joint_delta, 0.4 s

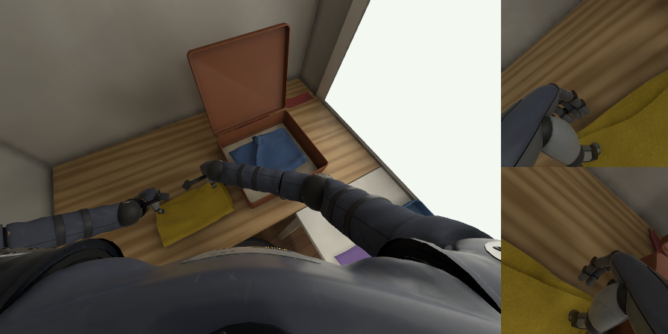R joints 38 -5 -84 64 17 -54 52, 425 170 847, -14 -1 -99, 85 51 -13, 45, tips 15 17 124, 24 77 126, 6 78 125, -10 40 66, -21 39 59. L joints 11 70 -72 109 -2 -47 109, 322 359 846, -9 -12 -99, -90 -41 13, 46, tips 15 -17 124, 21 -77 125, 4 -79 125, -12 -78 122, -28 -80 110. Torso joints 897. Base. Head 0 63. Camera 113 0 1588, 45 0 -89, 0 -100 0

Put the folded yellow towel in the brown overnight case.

R508494472479500519529502t500498500i500501500m500501500r500500500l500500501 L494486500484484497511501t500501500i500499500m500502500r500500500l500500500 B500500500
